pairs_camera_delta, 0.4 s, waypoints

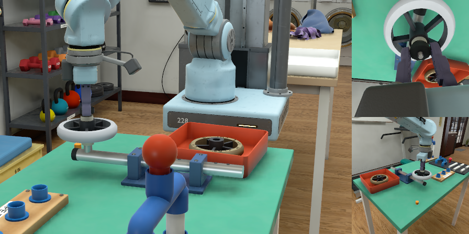R -171 -16 1124, -1 97 26, -14 -26 96, 28. Camera 1198, 1 -97 -26

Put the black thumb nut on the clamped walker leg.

position x=-11 y=+1 z=+3 rotation rx=-0.5 ry=+51.3 rz=+14.0 grip=-28
